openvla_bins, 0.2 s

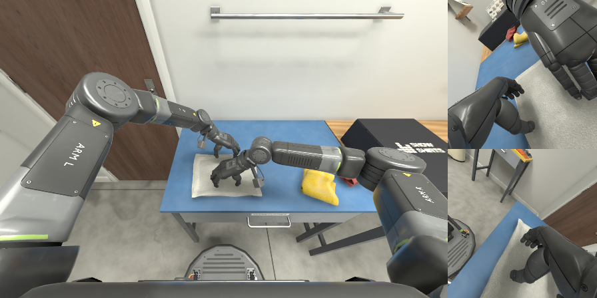R 12 143 608, 0 66 75, -100 0 0, 66, tips 14 6 124, 21 88 126, 4 87 125, -12 88 121, -27 90 109. L 10 33 703, 0 66 75, -100 0 0, 67, tips 15 -6 124, 21 -87 125, 4 -88 125, -13 -88 121, -27 -87 110. Base. Head 0 48. Camera 771, 0 -66 -75

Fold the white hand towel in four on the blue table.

132 140 141 128 128 128 177 128 128 128 128 128 128 128 128 128 128 128 128 128 128 128 130 139 143 128 128 128 176 128 128 128 128 128 128 128 128 128 128 128 128 128 128 128 128 128 128 128 128
